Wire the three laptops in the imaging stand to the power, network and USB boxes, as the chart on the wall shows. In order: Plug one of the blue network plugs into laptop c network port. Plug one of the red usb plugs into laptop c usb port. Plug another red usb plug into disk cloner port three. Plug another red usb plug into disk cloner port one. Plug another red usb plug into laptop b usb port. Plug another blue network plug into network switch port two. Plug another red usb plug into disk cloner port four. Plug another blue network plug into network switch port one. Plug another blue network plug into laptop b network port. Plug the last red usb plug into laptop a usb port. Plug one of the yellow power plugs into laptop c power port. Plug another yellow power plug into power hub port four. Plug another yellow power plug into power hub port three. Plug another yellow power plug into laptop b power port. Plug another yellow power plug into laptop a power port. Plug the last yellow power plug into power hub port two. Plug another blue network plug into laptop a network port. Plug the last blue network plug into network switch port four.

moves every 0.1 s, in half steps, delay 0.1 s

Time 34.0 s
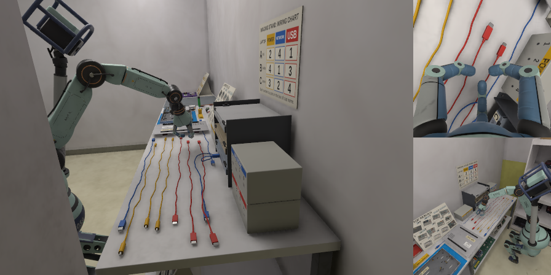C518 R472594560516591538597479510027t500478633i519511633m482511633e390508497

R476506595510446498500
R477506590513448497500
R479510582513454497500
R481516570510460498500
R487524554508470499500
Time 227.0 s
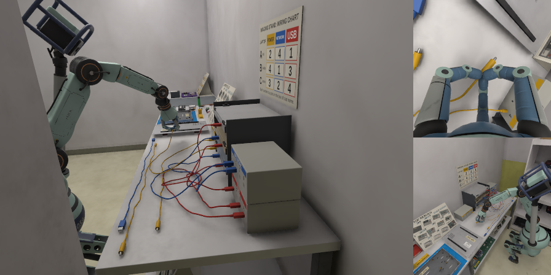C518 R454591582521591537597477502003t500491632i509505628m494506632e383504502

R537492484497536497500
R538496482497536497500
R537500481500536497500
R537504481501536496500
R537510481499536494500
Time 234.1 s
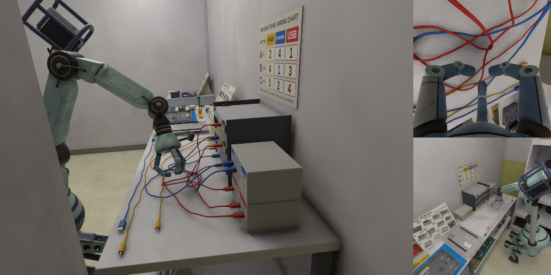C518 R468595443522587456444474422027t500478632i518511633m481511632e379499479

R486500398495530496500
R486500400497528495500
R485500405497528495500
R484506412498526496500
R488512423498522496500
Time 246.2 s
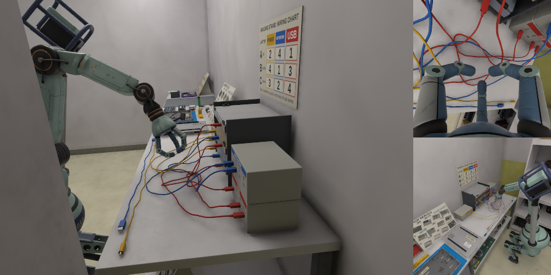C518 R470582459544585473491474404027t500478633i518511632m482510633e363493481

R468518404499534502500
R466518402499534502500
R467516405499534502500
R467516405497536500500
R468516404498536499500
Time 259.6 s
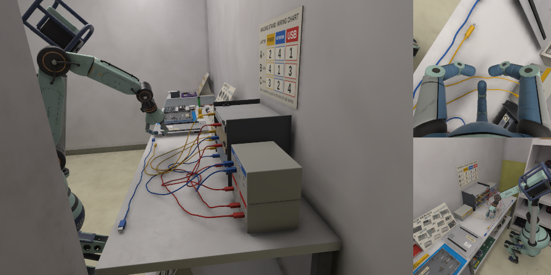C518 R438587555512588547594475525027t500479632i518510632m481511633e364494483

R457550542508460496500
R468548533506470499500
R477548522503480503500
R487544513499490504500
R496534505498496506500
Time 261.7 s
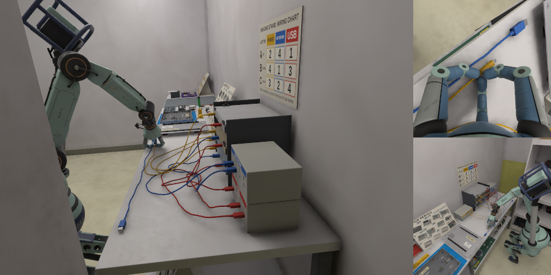C518 R426609567497587550583474550010t500485632i511506631m490506631e377499492

R500508500
R500508500
hold
Ri501500502m499500500
Rt500499501
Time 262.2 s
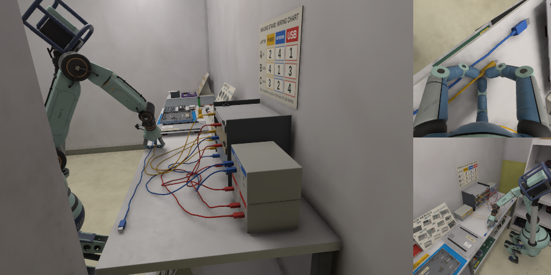C518 R426609567497586550583474550014t500485632i513508631m488508633e377500493

Rt500504501i502501502m504497500
R500510500i501501501
Rt500505500m504497500
Rt500505500i501500501m505497500
Rt500500499m501499499
Rt500503498i497497499m504497497
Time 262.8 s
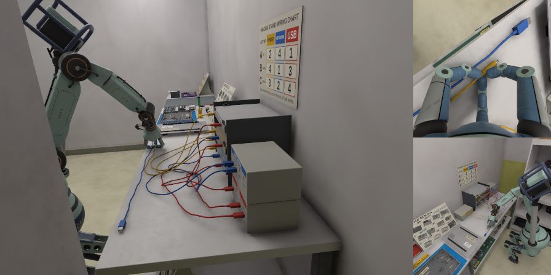C518 R426610566497586550583474550008t500490633i514509631m492505633e377500493

R500506503i496496498m505496496
R499500502
R499490502
R500478503
R500470500t500503498i498499500
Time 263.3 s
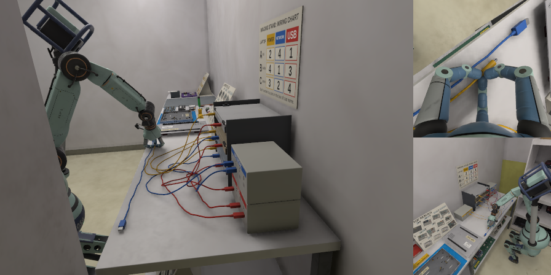C518 R426608567497587550583475550005t500490632i511506630m493505633e377499492

R500468497t500504498i498499500m506496496
R500472497t500505497i498499499m506495495
R501484498i498499499
Rt500505497m506495495
Rt500503498i501501501m504496497
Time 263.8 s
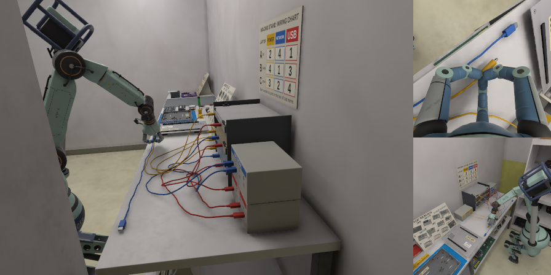C518 R426602566497587550583474550003t500491632i508505629m493506633e373498490

hold
R504500501500502500500
R515496504504506498500
R525492505507512495500
R527490504509518495500m505495496
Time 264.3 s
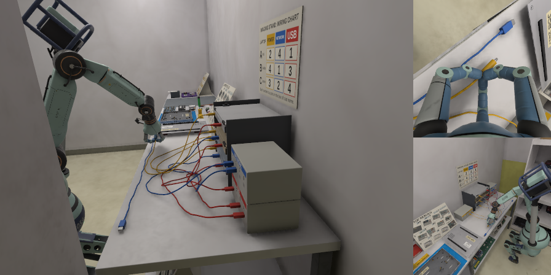C518 R429601567499586552584473547003t500491632i509505629m493506633e374498490

R529488506512522495500i500500501m504496497
R533488507515528491500m505495496
R538486508515532491500t500504498i499499500m506495496
R539484509515534491500t500505497i498499499m507494495
R541484510513534490500
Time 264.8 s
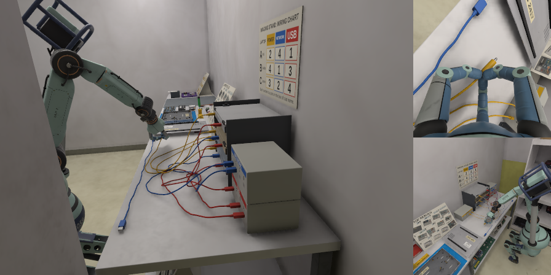C518 R438598569518578560591463521003t500491633i508505630m493506633e372497489

R542484512512534489500t500506496i497498498m508493493
R544484513510534490500i498499499m507494494
R545482511510536490500i497498498m508493493
R547480513509536492500i498499499m507494494
R547480513507538495500t500506496m508493493
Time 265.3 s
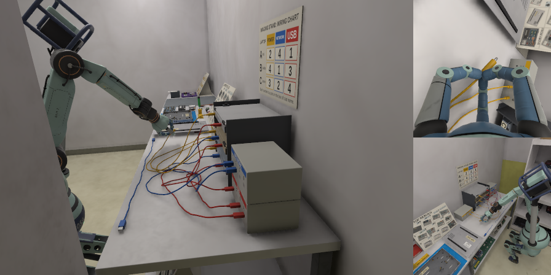C518 R451593572544569557588455487002t500491633i507504629m493506633e372497489

R547480515507538495500t500507495i497498498m509493492
R548480514503538497500i496498498m510492492
R549484512503538500500
R548490514502538504500t500507496i497499498m509493493
R548496514501538506500i498499499m508493494
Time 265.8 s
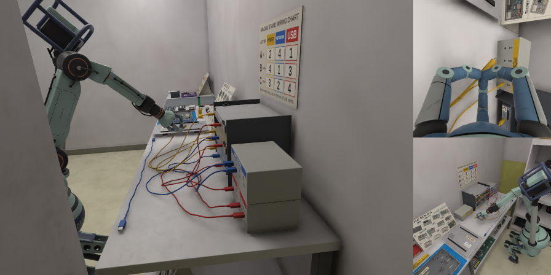C518 R465589575562567541578455456001t500491633i507504629m493506633e375499495

R547504513499536507500i497499498m509492493
R547510513500536510500i498499499m508493493
R541518513500536513500t500507495i497498498m509492492
R535526511499534514500t500507496i497499498m509492493
R532530508499530514500t500506496i498499499m508493494
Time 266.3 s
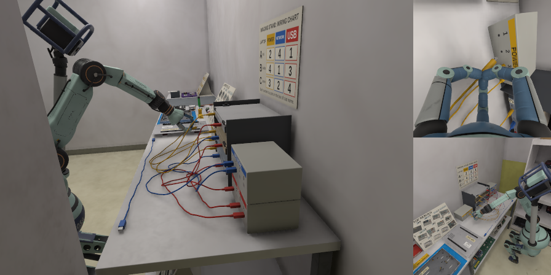C518 R477592578565574519562462432001t500492633i507504630m494506634e384506506

R531528507500528516500
R527524504501526514500t500504497i500500501m506494495
R527520504501522511500t500505497i499500500
R532518505501516508500t500506496i498499499m507493494
R533516507503512505500m508493493
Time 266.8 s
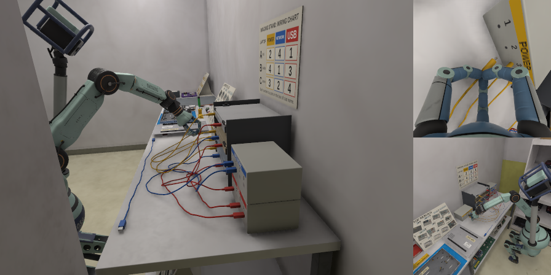C518 R484599579557582504549470418001t500492633i507504630m494506634e392516516

R533512504503508500500
R527506502503504497500
R514502501
hold
hold
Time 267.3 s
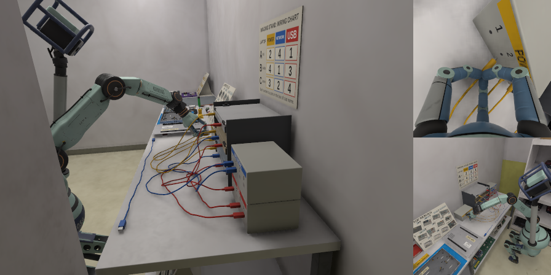C518 R491601580557582503545471415001t500492633i507504630m494506634e397522519

R500500500
R503500500500502500500
R508498499
R511498499500502500500
R513498500500502500500
R510500500
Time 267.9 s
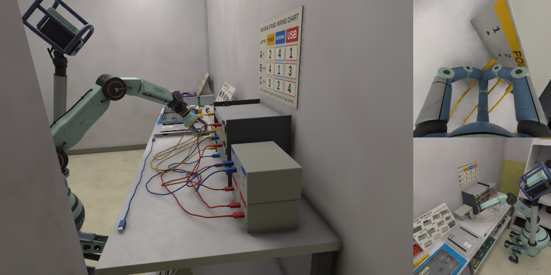C518 R492601579557582502544471415001t500492633i507504630m494506634e397523520

R507504498
R507506495
R507508495
R506504499500502500500
R507500504498506499500
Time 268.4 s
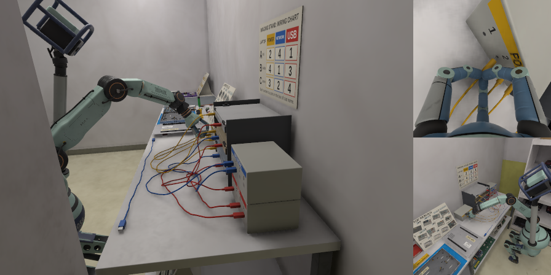C518 R494602579557582502544471415001t500492633i507504630m494506634e399525520

R508498506498508499500
R511498506500510500500i497499498
R512498505501508498500t500507495i496498497m509492492
R513500503t500508495m510491492
R516500503t500509494i495498497m511491491
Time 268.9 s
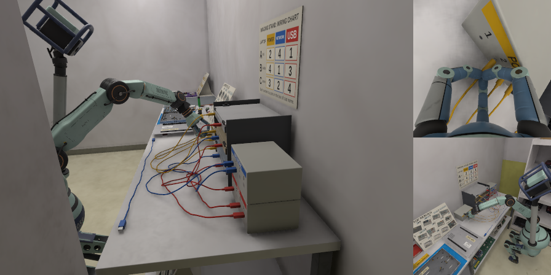C518 R496602580558582498538471412001t500492633i507504630m493506634e400528523

R517500501
R516500500
Ri496498497
R511502499
hold
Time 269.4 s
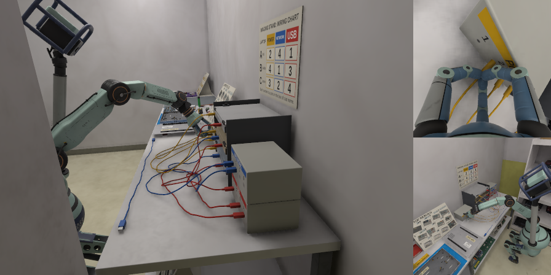C518 R497601580558582498537471412001t500492633i506504629m493506634e400529524

hold
R503502500t500506495i498499498m509493492
R491500498t500498498i504502501m500498496
R473490496t500489500i510506502m491503498
R454476496t500487501i511507503m488505499
R440468500498494499500t500489500
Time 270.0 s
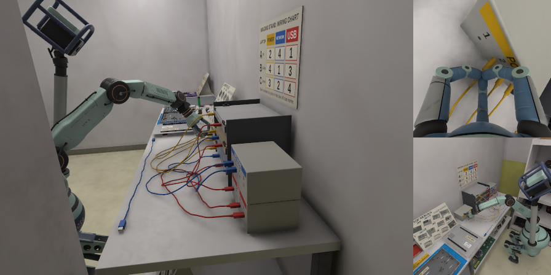C518 R495601580558581498537471412006t500488632i510505630m492505631e399526522

R433472502494484495500t500496499
R431480505492472488500
R431492505494460482500
R432500507497450482500
R431502508500446484500
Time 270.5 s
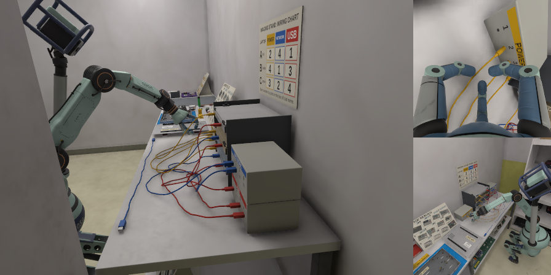C518 R477595581565576507551463422027t500479632i518511632m482511632e387512514

R431502508503446487500
R431502508504446493500
R430502507504444495500
R430502507504444498500
R430502507502444504500
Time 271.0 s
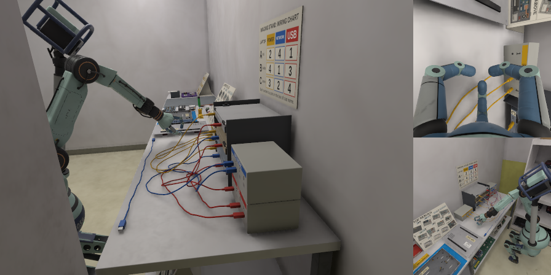C518 R458595584561568541578457455027t500479632i518511632m481511632e378502501

R431502508499444507500
R434500511496444507500
R436500512491446508500
R436502509485448509500
R441504509484450507500
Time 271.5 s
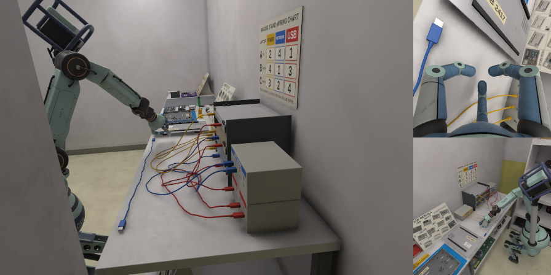C518 R438595587530572563592460502027t500479632i518511632m481511632e374499494

R450506511482454506500
R457510511481460505500
R465516510481468505500
R472524508483478504500
R482528506489488504500
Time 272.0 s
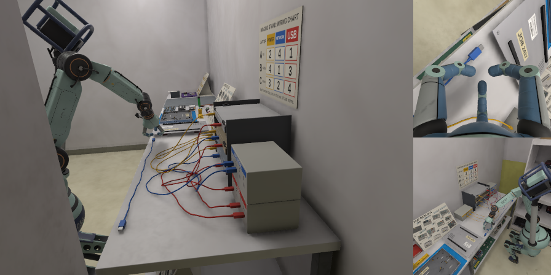C518 R423598589502583556585469543027t500479632i518511632m481511632e376500497

R489530504493494505500
R496522502496498505500
R502510501
hold
hold
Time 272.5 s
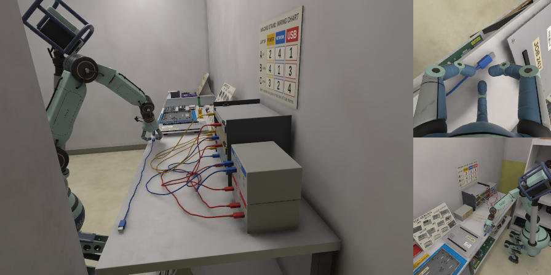C518 R420604590496586550583475550027t500479632i518511632m481511632e378502501

Rt500501500i499499500m501499500
R499502502t500505500i496498500m504497500
R497506503500498500500
R495508503t500504500i496498500m504498500
R493508505500498500500t500499500i498499499m501499499
R495506506500498500500t500502498i496497497m504498497
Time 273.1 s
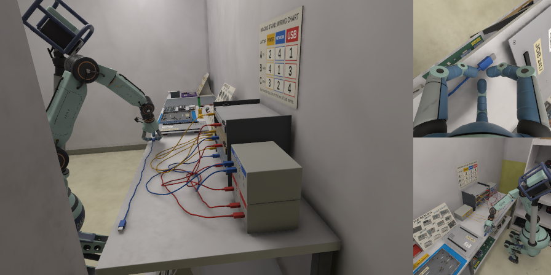C518 R420606590496586550582475551017t500484632i514508633m485508632e379502502

R498508506500498500500t500500499i498499499m502499499
R497508503t500503499i496497498m505498498
R499508502t500504498i494496496m506496496
R499510502t500498502i502501502m498501502
R500510500t500500501i500500501m500500501
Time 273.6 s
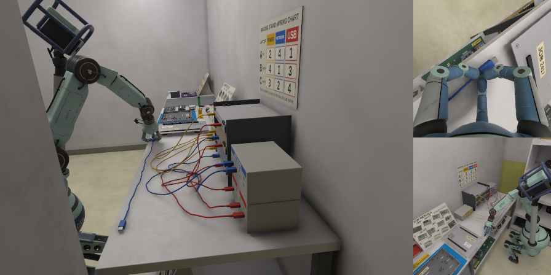C518 R419608591495586550582475552007t500486630i509505629m491505629e380503503

R500510500500498500500t500499503i504503504m496502504
R500510500
R500508500t500500501
R500508500i502502502
Ri502502503
Ri502502503
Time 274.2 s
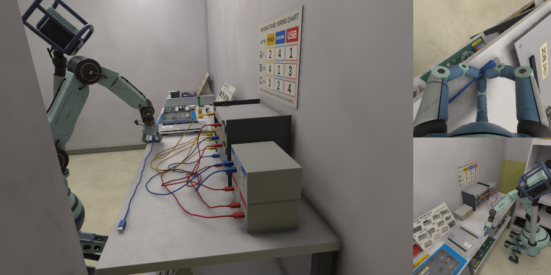C518 R419609591495586550581475552013t500485633i512507631m487507633e380504504

Rt500501500i503502503m501500500
R499508502t500505500i502502502m504498500
R499510502i502501502
Rt500505500m504497500
Rt500499500i502501502m504497500
Rt500500499m501499499
Rt500503498i498499500m504497497
R499504502t500504498i497499500m504497496
R499498502
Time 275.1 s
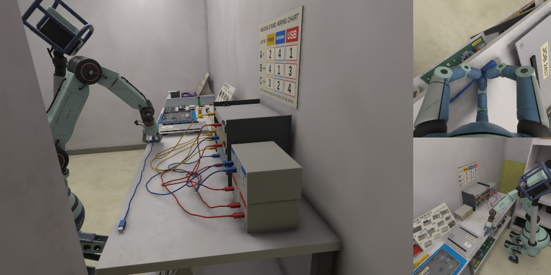C518 R419610591495586550581475552007t500490632i513507630m492505632e380504504

R499486502
R499474502
R500468500t500504498i498498499m505497496
R501468498i497498499m506496496
R501476496t500505497
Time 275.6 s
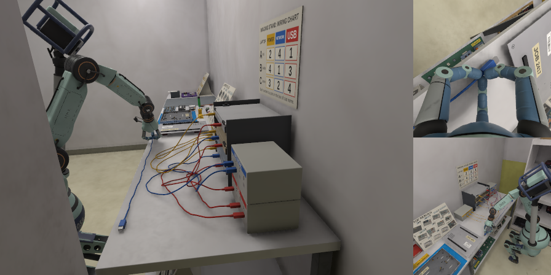C518 R419604591495586550581475552005t500491632i511506630m492506632e379502502

Ri497498499m506495495
R500498500
hold
hold
R500498500
R503484497503502497500
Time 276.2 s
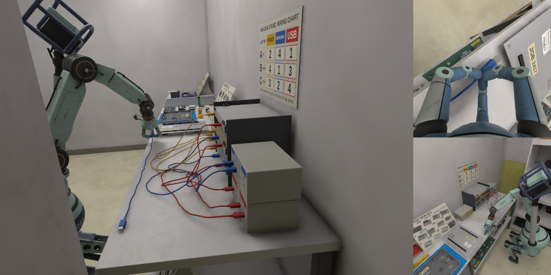C518 R419602591495586550581475552003t500491632i508504629m493506633e378502501

R505466494504504495500
R507448488505508497500
R512436482507514498500
R522428467505520497500
R535426451505526497500
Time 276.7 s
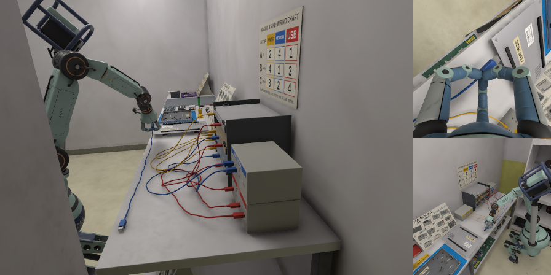C518 R421589587502584554585470544003t500491632i508504629m493506633e373498494

R548440436504532498500
R555460426502534501500t500506497i499499500m507494495
R559474422497536503500
R561480420496536505500t500506496i498499499m508494494
R561482420497538503500t500507495i497498498m509493493
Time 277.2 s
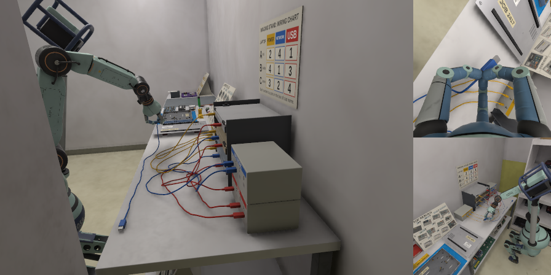C518 R436577569518583553594470516002t500492633i508504629m493506633e364494483

R561484420496538502500t500508495i496498498m510492492
R559482422496538502500
R559478422497538500500
R556470422498538499500
R555460421501536496500
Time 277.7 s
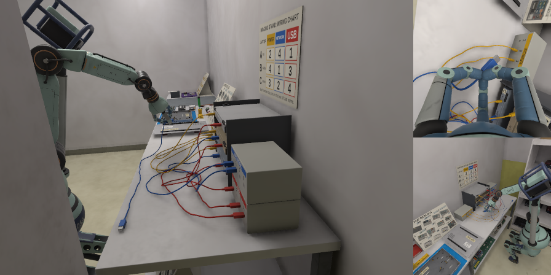C518 R452571547533584543595472483001t500492633i507504629m493507633e360493480

R550446427502536494500
R544436430504536493500
R540428432506534489500
R539428434506534489500
R542434431505534491500
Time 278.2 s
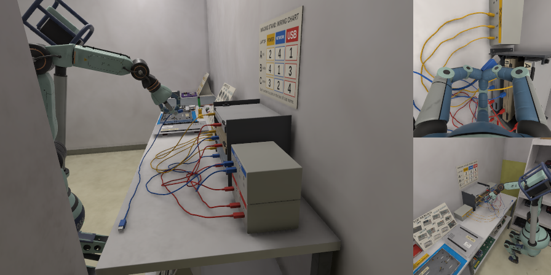C518 R465554527550580533582468453001t500492633i507504629m493507633e353491478

R545448426504534493500
R549476421503536497500
R551502420502536504500
R551524423501534508500
R546538429500532510500
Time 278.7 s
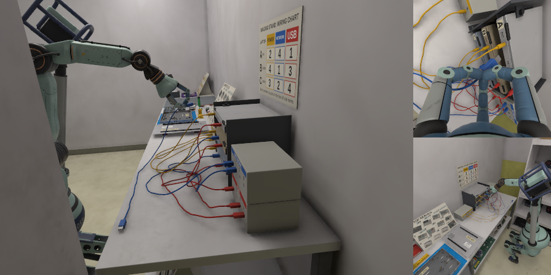C518 R478547506559578518562470428001t500492633i507504629m493507633e354492479

R544540440499528507500
R544536450501524506500
R542530462499518504500
R540522473499512502500i497498498m509492493
R537514486t500506496i498499499m508493494
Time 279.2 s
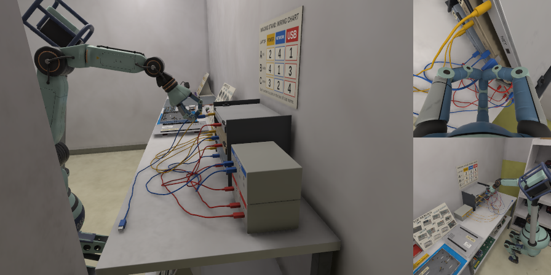C518 R490556492557582506547473416001t500492633i507504629m493507633e367495481

R531508497m507493494
R517502501
hold
hold
R500500500
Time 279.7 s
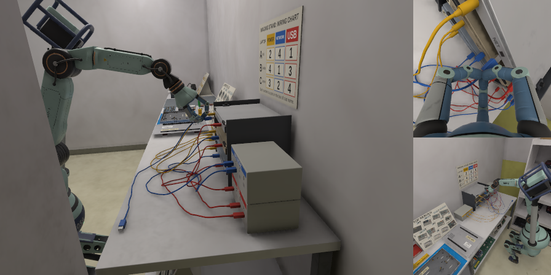C518 R495557491557582505546473415001t500492633i507504630m493507634e373497482

hold
R506500499
R508500499
R510500500
R509500502
R508502499
